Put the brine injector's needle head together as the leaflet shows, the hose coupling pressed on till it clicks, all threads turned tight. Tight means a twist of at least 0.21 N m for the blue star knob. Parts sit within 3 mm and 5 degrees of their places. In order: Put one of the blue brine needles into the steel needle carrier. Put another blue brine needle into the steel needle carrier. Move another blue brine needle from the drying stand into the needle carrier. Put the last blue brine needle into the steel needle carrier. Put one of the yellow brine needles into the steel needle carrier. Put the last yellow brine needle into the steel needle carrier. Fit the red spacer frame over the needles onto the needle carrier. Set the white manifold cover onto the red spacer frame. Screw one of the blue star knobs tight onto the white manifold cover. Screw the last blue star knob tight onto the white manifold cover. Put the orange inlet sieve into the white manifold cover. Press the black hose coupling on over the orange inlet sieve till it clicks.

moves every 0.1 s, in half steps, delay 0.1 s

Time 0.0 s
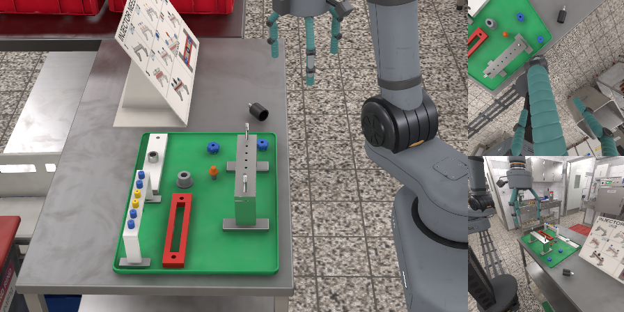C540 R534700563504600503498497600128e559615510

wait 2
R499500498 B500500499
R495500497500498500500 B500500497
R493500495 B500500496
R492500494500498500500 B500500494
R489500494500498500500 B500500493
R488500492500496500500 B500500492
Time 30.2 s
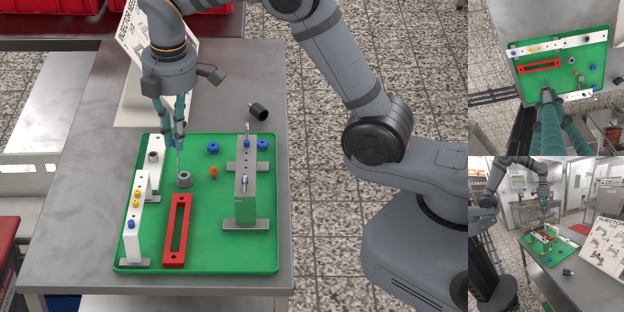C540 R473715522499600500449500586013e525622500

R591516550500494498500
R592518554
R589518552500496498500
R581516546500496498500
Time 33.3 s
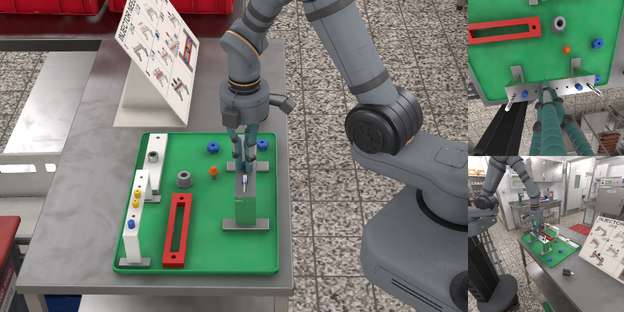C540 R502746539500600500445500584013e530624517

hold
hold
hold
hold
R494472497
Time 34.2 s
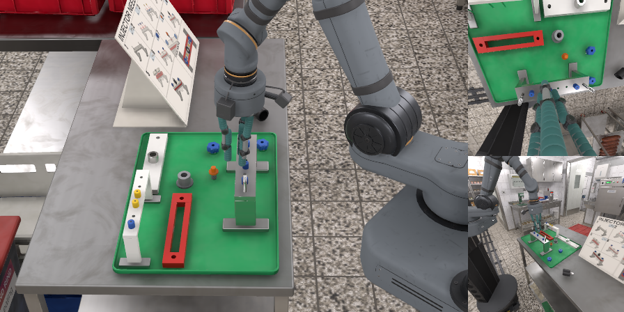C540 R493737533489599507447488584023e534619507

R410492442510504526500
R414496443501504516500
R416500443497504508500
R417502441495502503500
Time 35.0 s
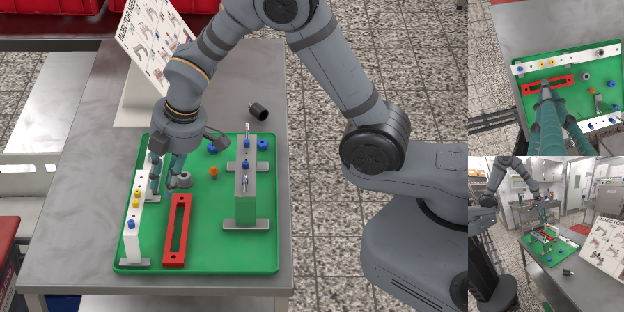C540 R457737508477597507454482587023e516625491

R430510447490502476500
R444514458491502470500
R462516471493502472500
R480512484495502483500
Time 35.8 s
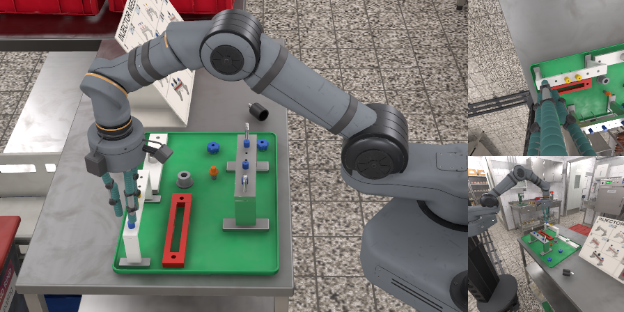C540 R444740498500600500454500589023e497642489

hold
R500516500
R500532500
R498540500
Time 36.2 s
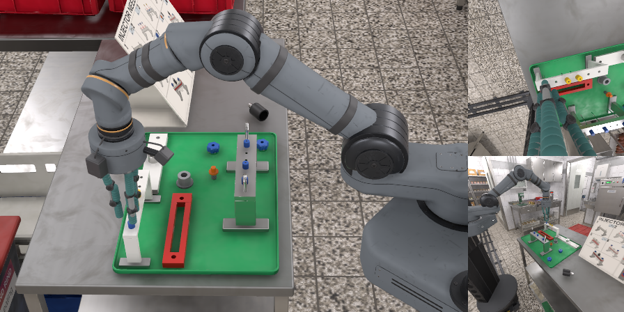C540 R444743498500600500454500589023e497644489

R498536500
R500522500
hold
hold
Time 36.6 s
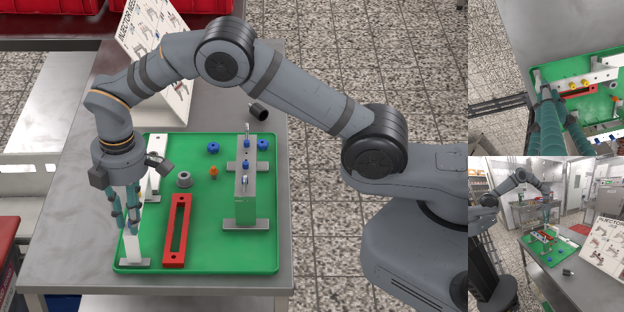C540 R444748498500600500454500589023e495646489

R500500500500500500487
hold
hold
hold
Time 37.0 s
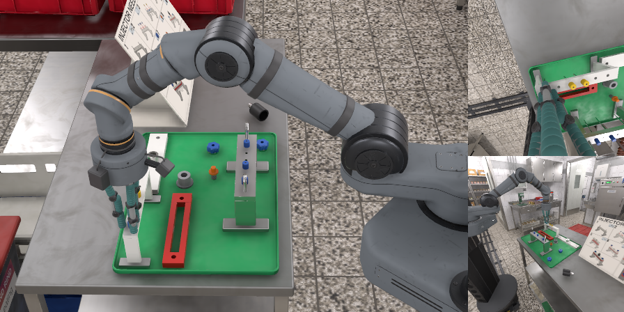C540 R444748498500600500454500589014e495646489

R500500500500500500495
hold
R500500500500500500496
R500500500500500500504
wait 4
R500468500
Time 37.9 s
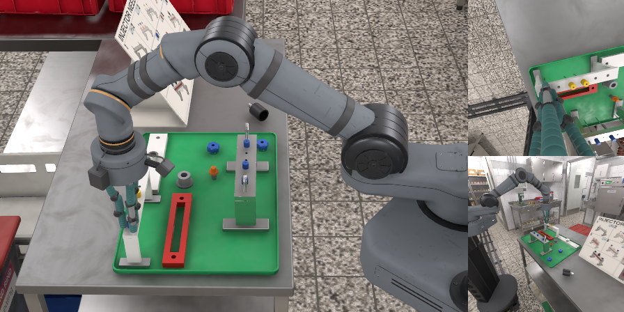C540 R444748498500600500454500589013e495646489

R500434500
R502408500
R502400500
R506400503
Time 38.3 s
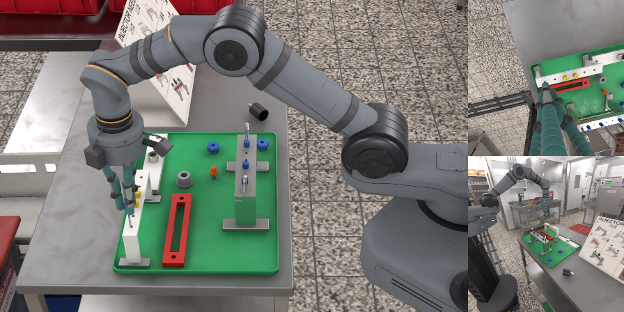C540 R444731498499600500454499589013e500639489

R512404510500498498500
R536424528500492498500
R561448547498490498500
R577474560498488498500
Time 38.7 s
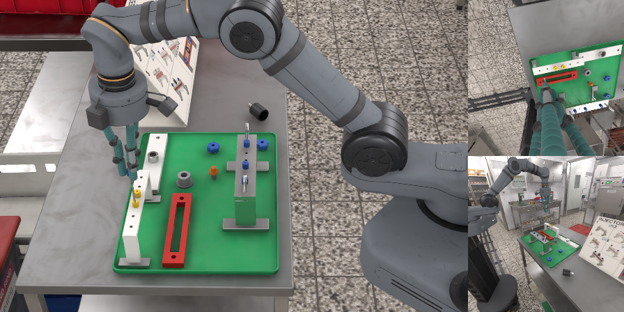C540 R451714504499600500450499586013e509631491

R580494564500486498500e556460526
R580508564500486498500e555466524
R579512562500486498500
R580514564500488498500
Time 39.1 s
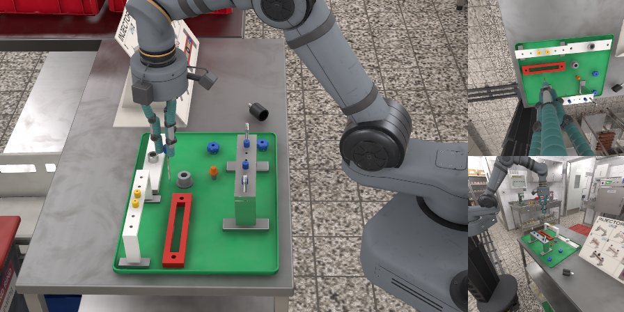C540 R468715517499600500441500581013e521623497

R580514566500488498500
R580516564500486498500
R579516562500486498500
R578514564500488498500
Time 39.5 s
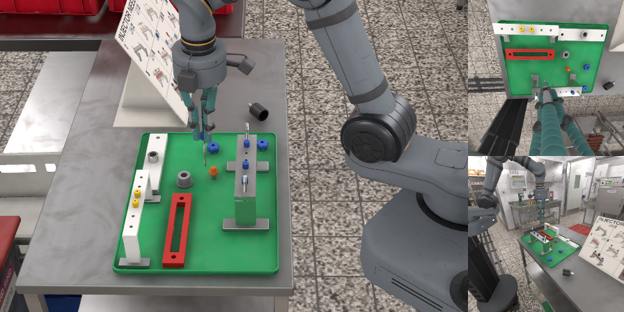C540 R485718531500600500433500574013e532619504

R578514564500488498500
R573514559500488500500
R561512547500490500500
R534506526502494498500
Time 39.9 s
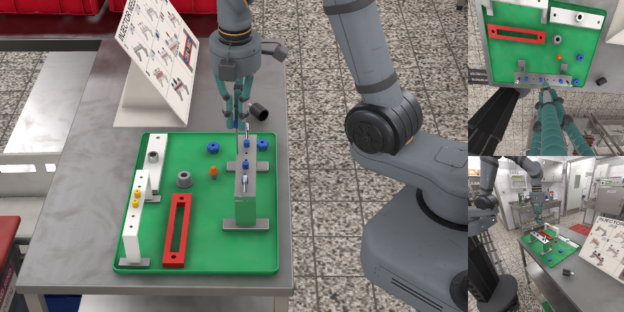C540 R501721544499600499427500568013e540618511

hold
hold
R498500498
R502502500
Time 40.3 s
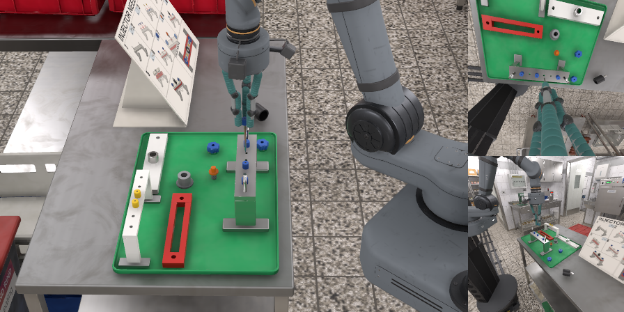C540 R502721545500600501426500568013e541618511

R500514502
R498528500
R496532499
R498530500
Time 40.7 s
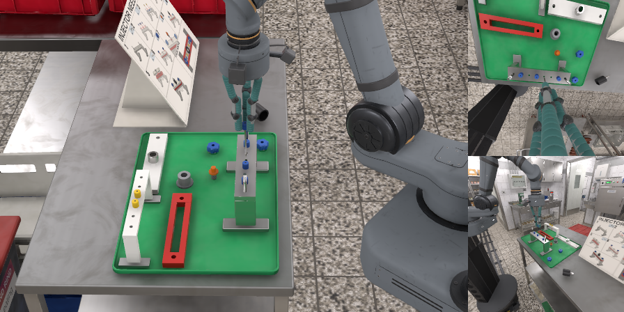C540 R502726545500600500426500568013e539619513

R502532500
R502538500
R500552500
R498562500
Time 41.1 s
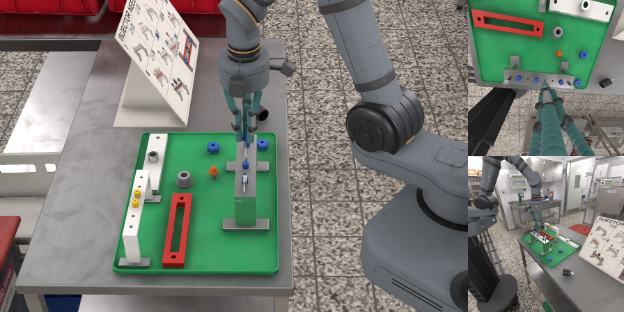C540 R502734545500600500426500568013e535621516

R498564498
R500558498
R500534500
R500510500
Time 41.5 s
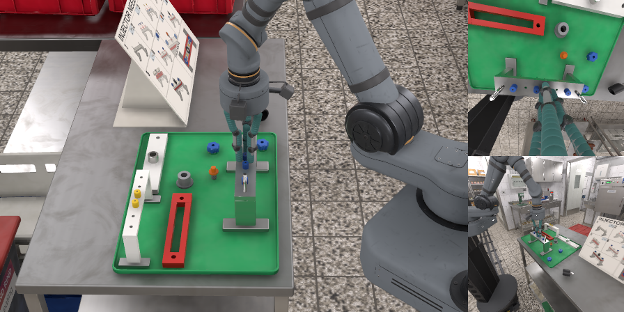C540 R502746545500600500426500568013e530626520

hold
hold
R500502500498500500510
R500502500498500500507
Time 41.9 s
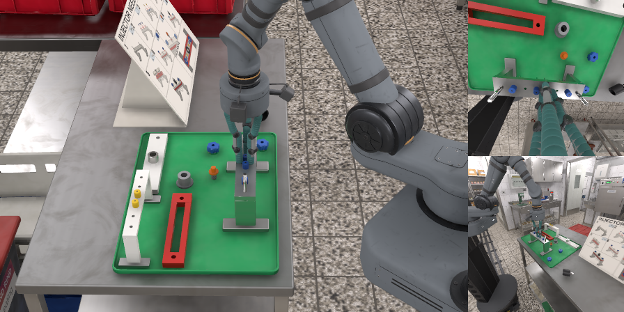C540 R502746545500600500426500568015e530626521

R500500500
hold
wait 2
R498472498
R489444494502502502503
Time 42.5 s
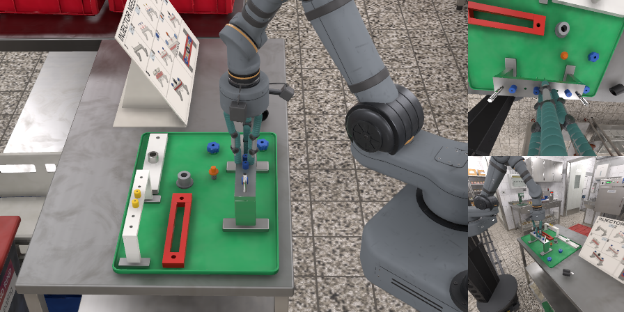C540 R502745544501600499426501568020e531625520

R456444484511506516500
R423464473520508528500
R407482464517510531500
R403494463510512526500
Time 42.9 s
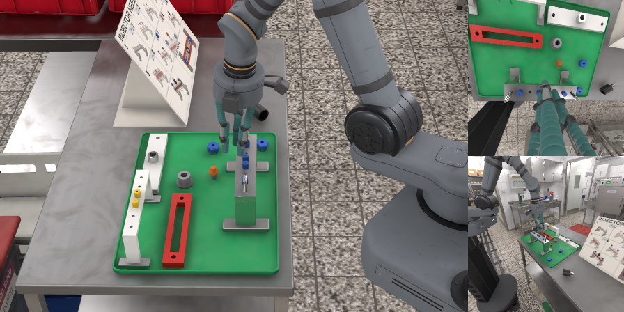C540 R491736540487599509431484570023e533620508

R407504464501512516500
R407508464496510510500
R407508462495510505500
R409508460494510501500
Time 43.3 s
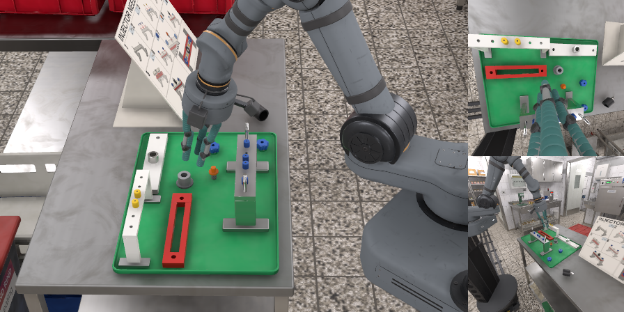C540 R470736532477597512439477576023e522624503

R417510462490510490500
R425512465485510479500
R432512470484508475500
R438512473488508478500
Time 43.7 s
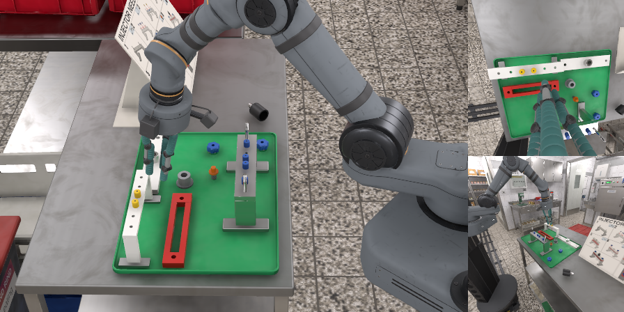C540 R453739524489599505443490582023e506637503

R451508479491508482500
R474502487
hold
hold
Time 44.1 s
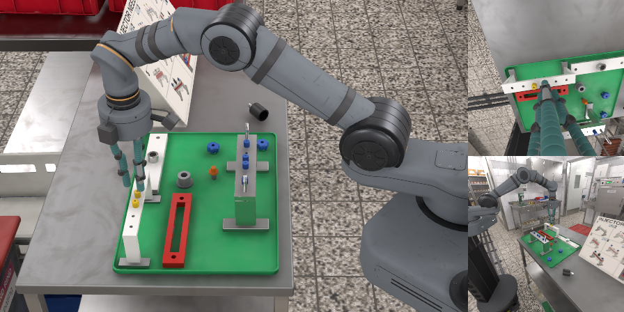C540 R445741520501600500446501584023e498647503

hold
R498500502500500500500
hold
R500512500
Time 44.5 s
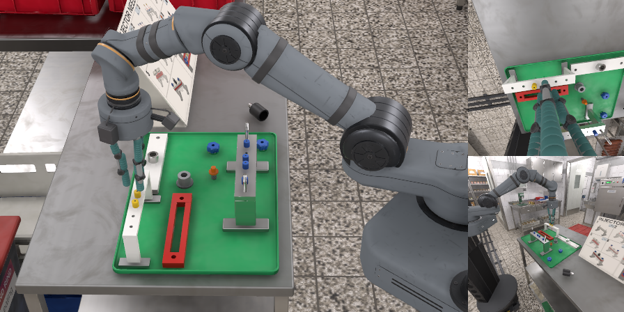C540 R445740520500600500446500584023e498647503

R500524500
R498532500
R496534499
R498524500
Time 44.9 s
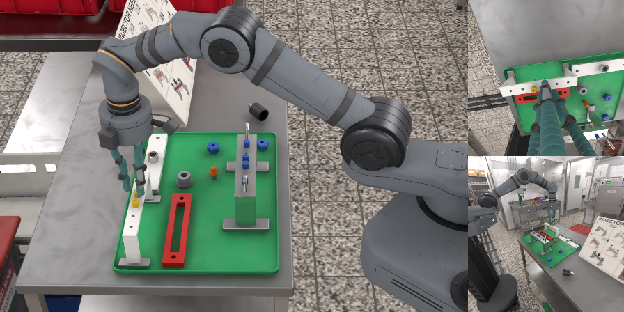C540 R445745520500600500446500584023e496650503

hold
hold
R500498500500500500487
hold
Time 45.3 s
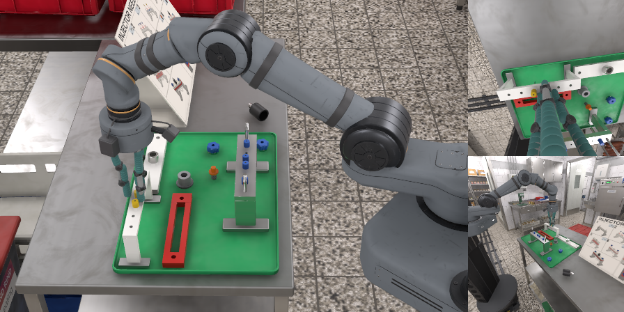C540 R445747520500600500446500584023e496650504

hold
hold
R500500500500500500495
hold
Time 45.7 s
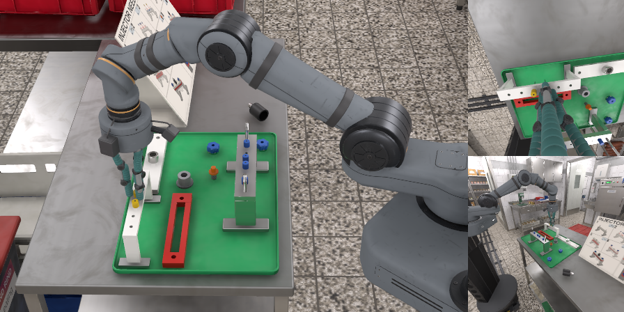C540 R445747520500600500446501584013e496650504

R500500500500500500496
R500500500500500500504
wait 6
R502500500
hold
hold
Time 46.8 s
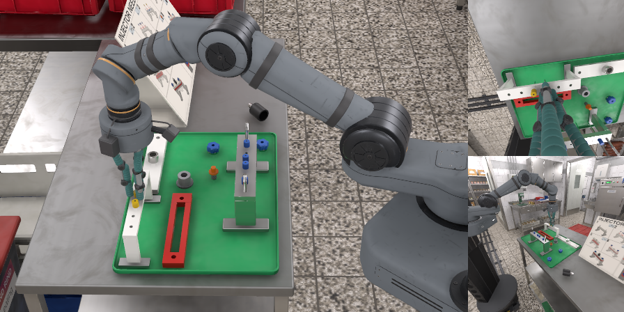C540 R445747520500600500446501584013e496650504

hold
R500464500
R500426500
R504400499
R514400500500502500500
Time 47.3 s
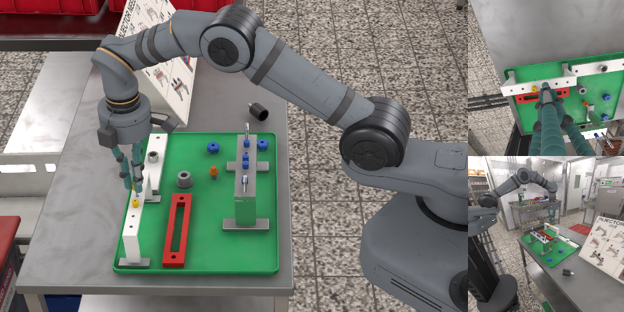C540 R445737520500600500446500584013e499645503

R547428508
R586464517500504498500e564428495
R608486522500506498500
R612494519498506498500
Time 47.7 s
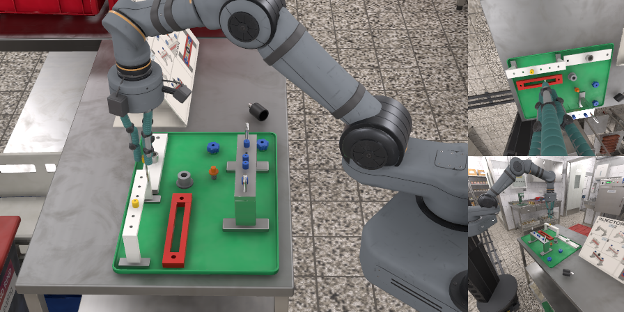C540 R457724523499600500448499586013e512630502

R610500521
R610504523500504498500
R612504523500506498500
R610502521500506498500
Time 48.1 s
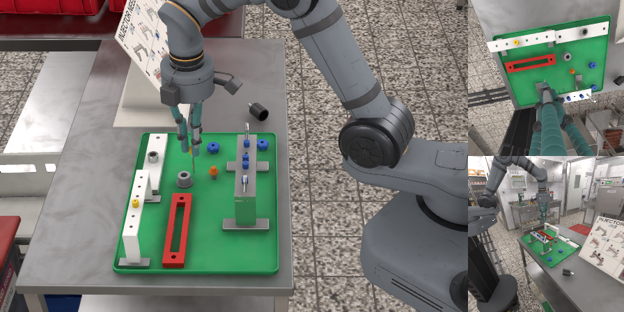C540 R481724528499600500451499587013e529620502

R600502519499504496500
R584502516499504496500
R549502512
hold
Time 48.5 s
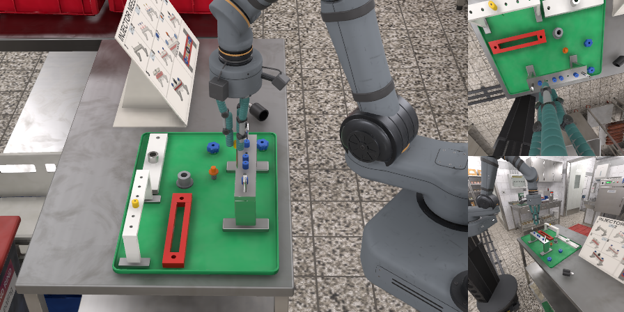C540 R501724532499600500454500589013e540616502

hold
hold
hold
hold
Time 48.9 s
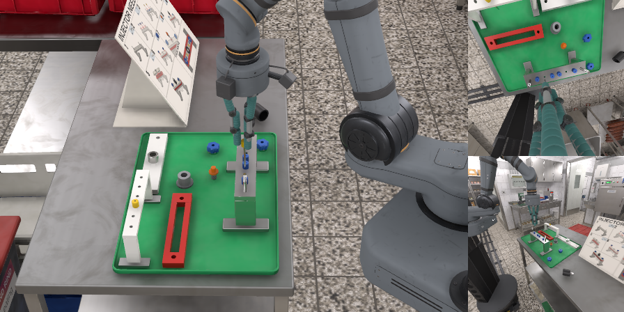C540 R501725532500600500454500589013e539616503

R502516500
R502532500
R500534502
R500530502
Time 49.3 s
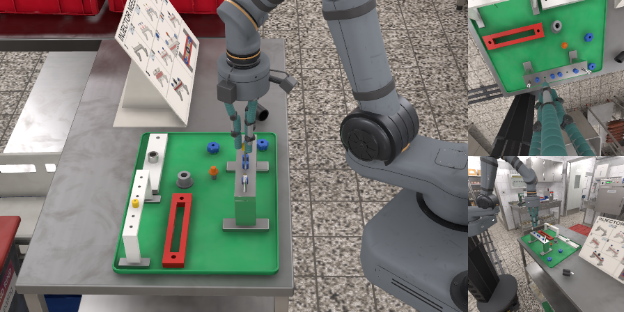C540 R502729532501600500454500589013e537617505

R502538500
R500548500
R500558500
R500558500
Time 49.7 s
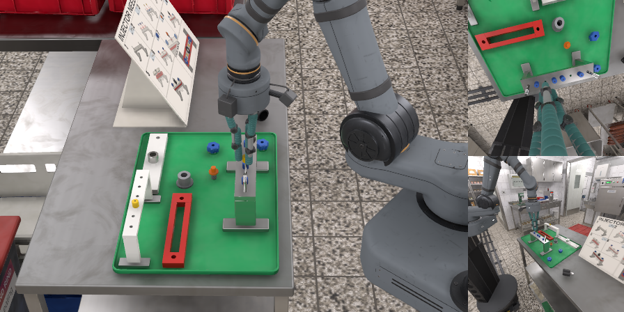C540 R502738532501600500454500589013e531621509

R502536500
hold
hold
hold
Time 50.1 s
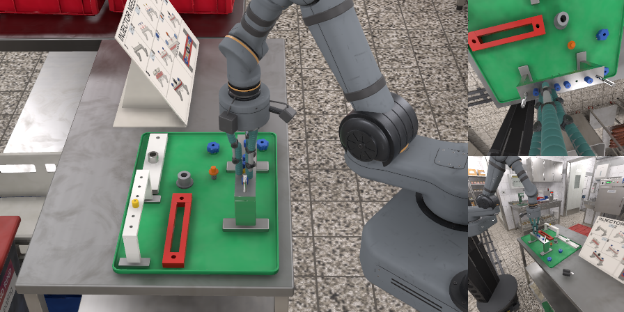C540 R502744532500600500454500589013e529623511

R500500500500500500510
R500500500500500500505
hold
R500500500
